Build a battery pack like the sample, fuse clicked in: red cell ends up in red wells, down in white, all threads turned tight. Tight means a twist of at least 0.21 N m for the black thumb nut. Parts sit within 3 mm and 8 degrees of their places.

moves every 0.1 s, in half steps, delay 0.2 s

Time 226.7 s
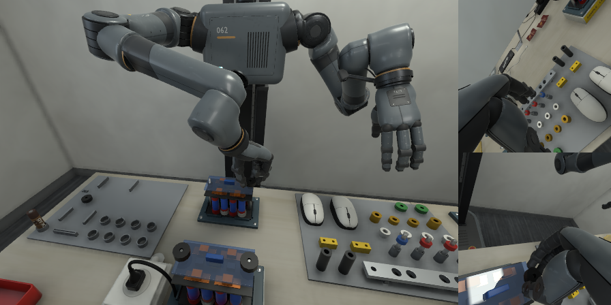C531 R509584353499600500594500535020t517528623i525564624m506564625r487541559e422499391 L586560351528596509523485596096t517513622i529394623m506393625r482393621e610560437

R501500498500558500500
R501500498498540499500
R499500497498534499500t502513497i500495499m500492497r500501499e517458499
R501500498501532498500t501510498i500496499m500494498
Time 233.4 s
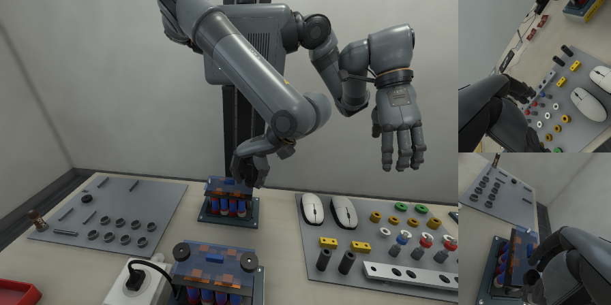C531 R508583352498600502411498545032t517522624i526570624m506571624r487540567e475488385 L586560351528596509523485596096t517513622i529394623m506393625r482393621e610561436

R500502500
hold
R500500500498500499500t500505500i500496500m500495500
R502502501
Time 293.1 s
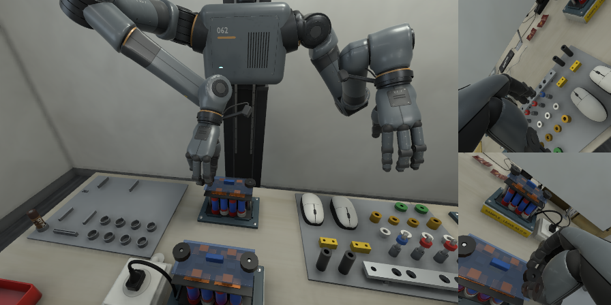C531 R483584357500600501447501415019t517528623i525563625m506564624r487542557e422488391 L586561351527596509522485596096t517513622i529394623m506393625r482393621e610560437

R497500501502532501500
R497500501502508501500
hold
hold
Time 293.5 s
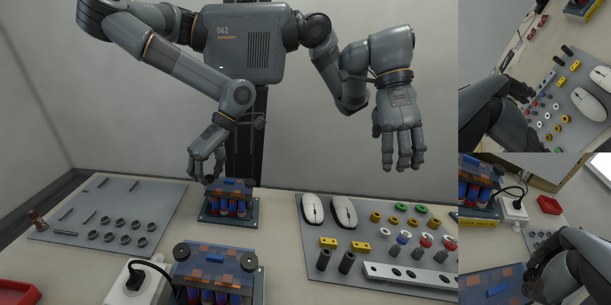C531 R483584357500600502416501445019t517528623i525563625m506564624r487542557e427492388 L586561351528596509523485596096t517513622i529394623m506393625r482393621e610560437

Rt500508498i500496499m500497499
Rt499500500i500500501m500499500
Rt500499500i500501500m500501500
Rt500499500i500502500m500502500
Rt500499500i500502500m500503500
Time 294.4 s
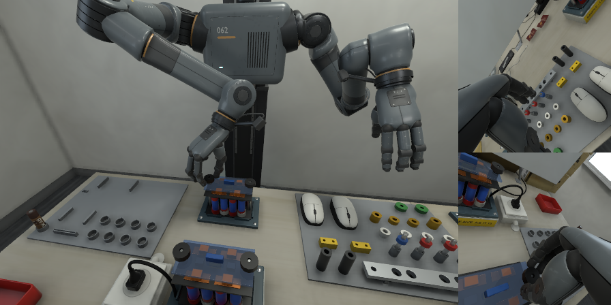C531 R482584358499600502416500445028t517524624i525568625m506568625r487542558e427492389 L586560351528596509523485596096t517513622i529394623m506393625r482393621e610560437

Rr500499505
Rr500500504
hold
Rt499501500
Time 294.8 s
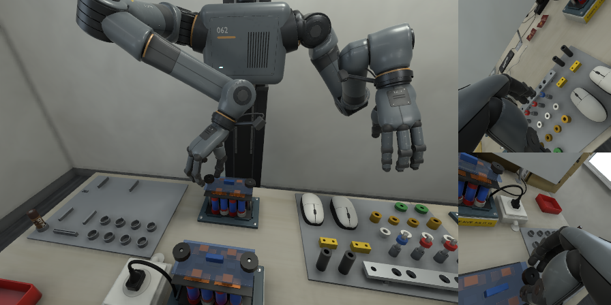C531 R482584358499600502416500445032t517522624i526571624m506571625r487540565e427492389 L586560351528596509523485596096t517513622i529394623m506393625r482393621e610560437

Rr500500501
R503498499499488497500
R503498499499468497500e485482510
R500500500500440500500
R499500502500410500500e449470535
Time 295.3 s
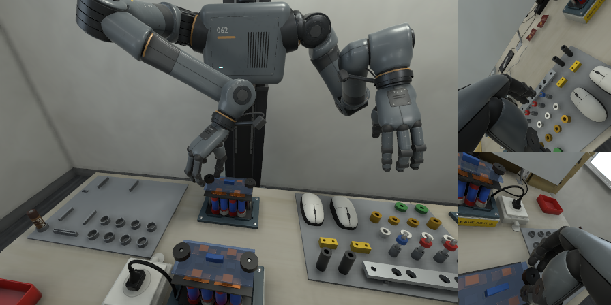C531 R483584357500600501420501440031t517523624i526571624m506571625r487540567e425490389 L586560351527596509523485596096t517513622i529394623m506393625r482393621e610560437

R499500502500392500500
R501500503500386500500e428468557
R501498503500386500500
R500500504501386498500
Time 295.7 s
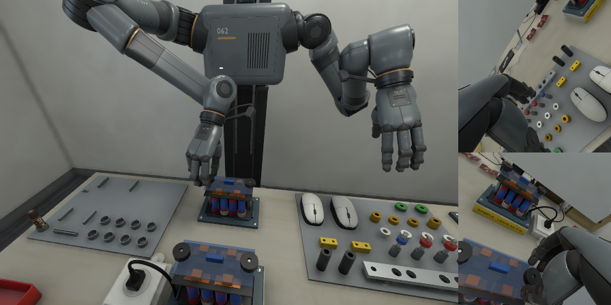C531 R483584357499600502477502403031t517523624i526571624m506571625r487540567e413484398 L586560351527596509523485596096t517513622i529394623m506393625r482393621e610560436

R498500503501386498500
R497500501501384498500
R498498499499386497500
R501498498499386497500
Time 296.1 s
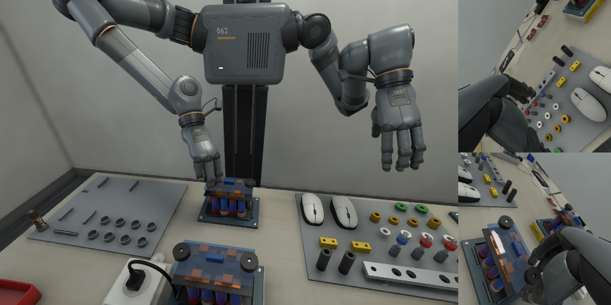C531 R483584358499600502559502419031t517523624i526571624m506571625r487540567e405479407 L586560351528596509523485596096t517513622i529394623m506393625r482393621e610560437

R501498498500386500500e555478456
R501498498502386501500e544514454
R497500501502386501500e528552458
R494502499502386501500e530564458
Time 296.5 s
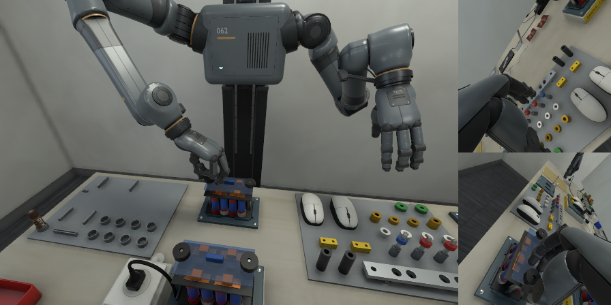C531 R483584358500600500600500493031t517523624i526571624m506571625r487540567e414475400 L586560351528596509523485596096t517513622i529394623m506393625r482393621e610560437

R492502498503388502500
R499500497503386502500
R504498498502386501500
R504500498500386500500
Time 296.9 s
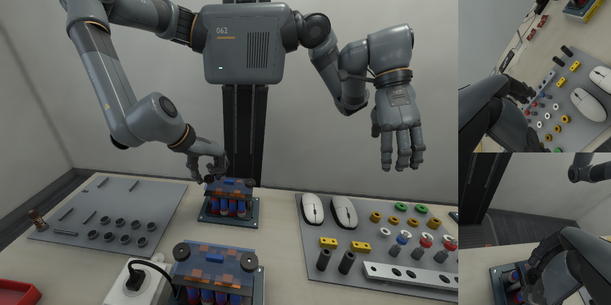C531 R481584358500600501570499571031t517523624i526571624m506571625r487540567e425485390 L585560351528596509523485596096t517513622i529394623m506393625r482393621e610560437

R503500499499386502500e586500470
R503500499501388503500
R504498498501386503500
R504498498500386500500e564472494
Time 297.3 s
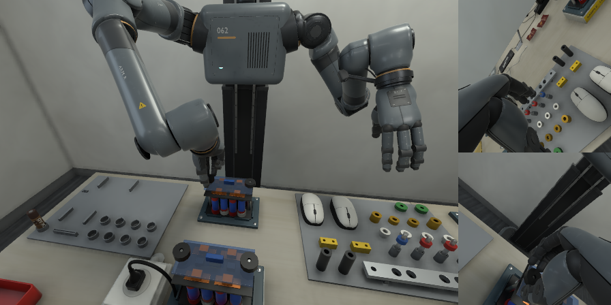C531 R481584358500600501492499600031t516523624i526571624m506571625r487540567e442486384 L586560351528596509523485596096t517513622i529394623m506393625r482393621e610560437

R503498499500390500500
R503500499499400502500
R503500499499428502500
R502500501500466500500
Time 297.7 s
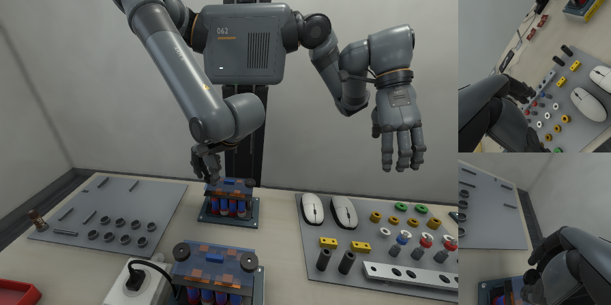C531 R481584357500600502421499561031t517523624i526571624m506571625r487540567e452479384 L586561351527596509523485596096t517513622i529394623m506393625r482393621e610560437

R502500501500492500500
hold
hold
R501500498t500505500i500496500m500495500
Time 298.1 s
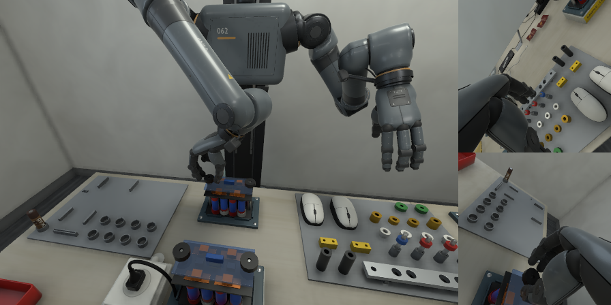C531 R482584357499600501408499540031t516523624i526571624m506571625r487540567e454478385 L586560351528596509523485596096t517513622i529394623m506393625r482393621e610560436

hold
Rt500505500i500496500m500495500
Rt500499500i500496500m500495500
Ri500496500m500495500
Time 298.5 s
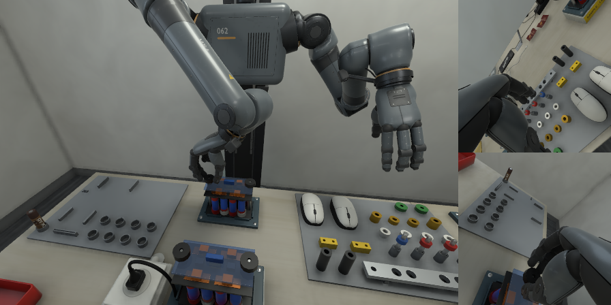C531 R482584357499600501409499541024t516526624i525567624m506566625r487540567e454478385 L586560351528596509523485596096t517513622i529394623m506393625r482393621e610560437

R500500500502504501500i500496501m500500499
R500500500500522500500i500495500m500501499
R500502500500546500500t501504499i500499499m500497499
R500502500500576500500t501509498i500497498m500493499r500500498
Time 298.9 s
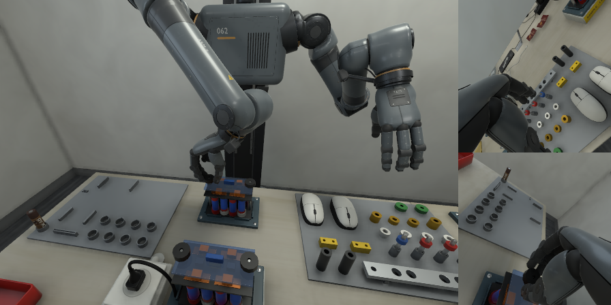C531 R482584357499600502412498547024t516524624i525564625m506565625r487540567e453479384 L586560351528596509523485596096t517513622i529394623m506393625r482393621e610560437

R499502502500600500500t501514497i500496498m500492498r500500497e464532497
R499500502500610500500t501512497
R499500502498612499500t501513497i500494499m500492497r500500497
R499500502498614499500t502514496i499493498m500491496r500500497
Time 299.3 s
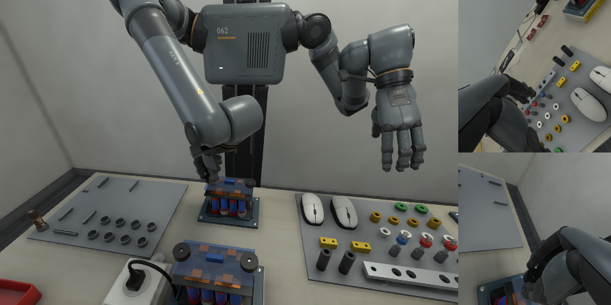C531 R482584358499600502462498593020t516527623i525563624m506564625r487540564e446485384 L586560351528596509523485596096t517513622i529394623m506393625r482393621e610560437

R499500502498614499500t502515496e424500522
R500502500498614499500r500500497
R500500500498614499500
R500500500499612497500
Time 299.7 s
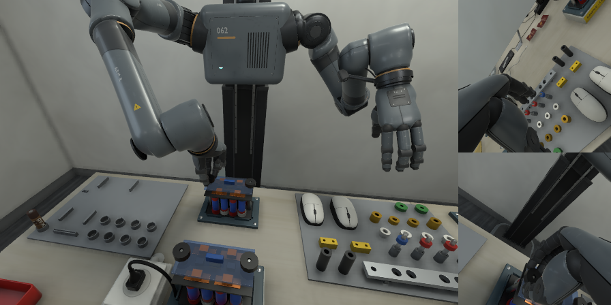C531 R482584358499600502546499589020t516527623i525563624m506563624r487540561e430486388 L586560351527596509523485596096t517513622i529394623m506393625r482393621e610560437

R500500500499614497500r500501498e421480553
R500500500498614499500
R500500500497614501500
R500500500497612501500r500501498
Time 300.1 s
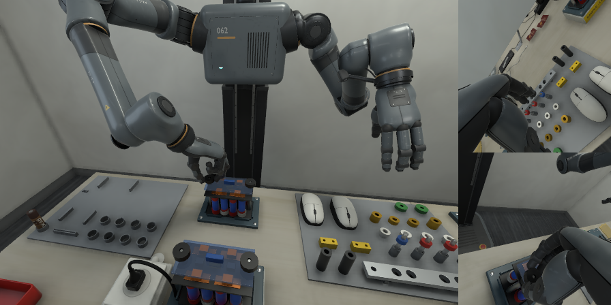C531 R483584358499600502597500523020t517527623i525563624m506564624r487541558e413482398 L586560351527596509523485596096t517513622i529394623m506393625r482393621e610560437

R501500498497612501500
R501500498498614499500
R501500498498614499500e521466496
R502500497497612501500e512500488
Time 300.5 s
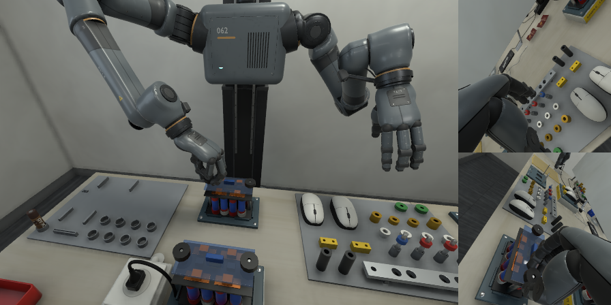C531 R483584358500600503581502441020t517527623i525563624m506563624r487542557e409475405 L586560351528596509523485596096t517513622i529394623m506393625r482393621e610560437

R499500497498614503500e493548484
R495502501501614503500
R496502500501612503500
R498500499498612503500
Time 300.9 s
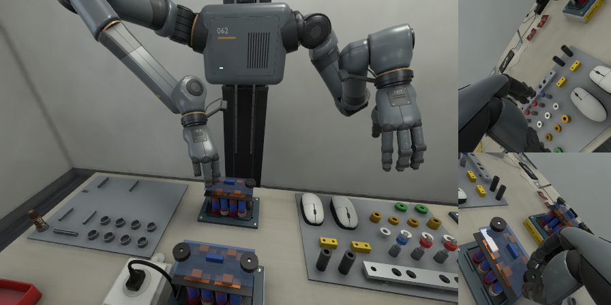C531 R483584358501600503507502400020t517527623i525563624m506563624r487542556e411480401 L586560351528596509523485596096t517513622i529394623m506393625r482393621e610560437

R498500499498612503500e567536447
R496500500499604502500
R497500501499588502500e552530468
R497500501501552503500t500515496i500494498r500501500
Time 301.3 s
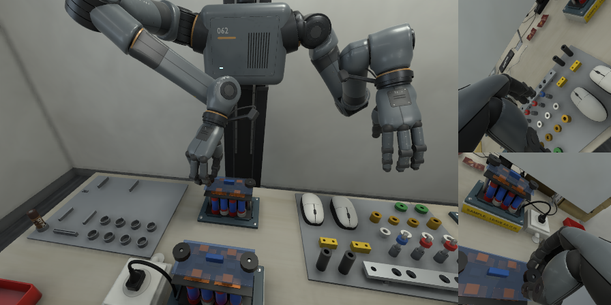C531 R483584357500600502431502427020t517527623i525563624m506563624r487542556e423489390 L586561351527596509523485596096t517513622i529394623m506393625r482393621e610560437

R499500502501518503500
Rt500513497i500495499m500492497
Rt500514497m500491497
Rt500511498m500493498
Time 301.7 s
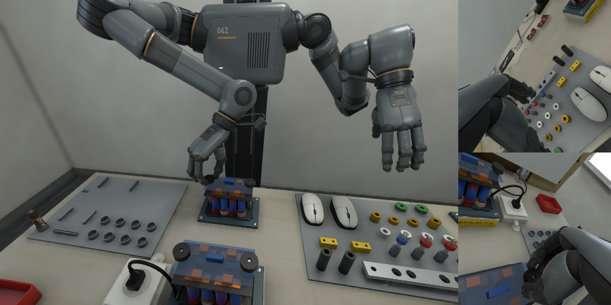C531 R483584357499600502416500446020t517527623i525563624m506563624r486543556e428491388 L586560351528596509523485596096t517513622i529394623m506393625r482393621e610560437

Rt500504499i500498499m500498499
Rt500499500i500501500m500501500
hold
Rt500498500i500502500m500502500
Rt500498500i500503500m500502500
Rt500497500i500504500m500503500
hold
Rt500499500i500503500m500504500r500498504
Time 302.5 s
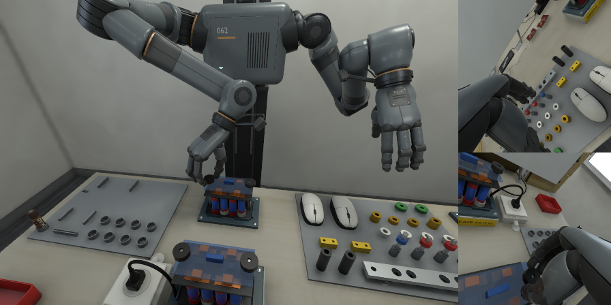C531 R483585357499600502416500446027t517524624i525567624m506566625r486543556e428491388 L586560351528596509523485596096t517513622i529394623m506393625r482393621e610560437

Rr500497506
Ri500502500r500497507
Rr500499506
Rr500500504
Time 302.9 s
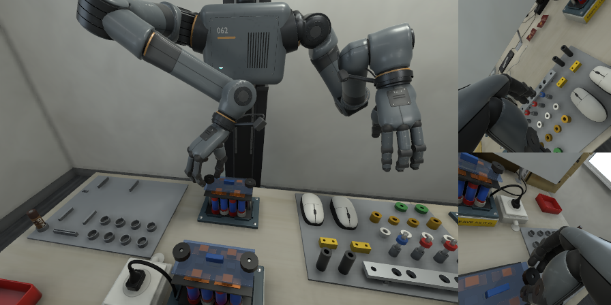C531 R483584357499600502416500445031t517522624i526570624m506570625r487540562e428491388 L586560351528596509523485596096t517513622i529394623m506393625r482393621e610560437

R500498500499500497500
R500498500499496497500r500500502
R500500500501478498500
R502500501500456500500
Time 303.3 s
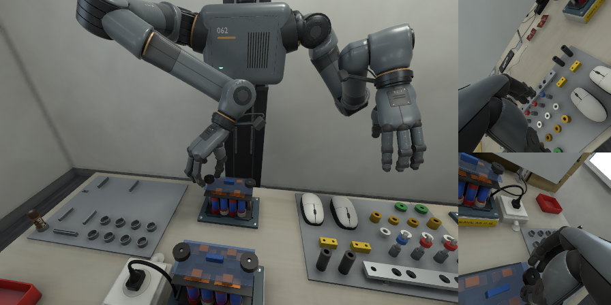C531 R483584357500600501417501444032t517522624i526570624m506570625r487540566e427491389 L586560351528596509523485596096t517513622i529394623m506393625r482393621e610560437

R502500501498424499500e461472526
R500500500498400499500
R499498502500388500500e434468551
R500498504500386500500
